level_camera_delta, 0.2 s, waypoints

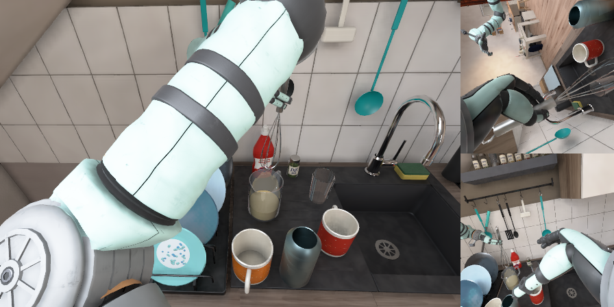R 356 133 160, -73 53 43, 45 -11 89, 81, tips 13 -10 103, 18 89 104, 3 90 105. L 117 258 542, 64 58 50, -62 1 78, 13, tips 12 -27 104, 17 -52 105, 3 -52 105. Camera 648, -1 61 79, 100 2 0

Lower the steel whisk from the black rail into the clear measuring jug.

R500500500500500500500 L500534500500500500488t501486495i499509497m501506497
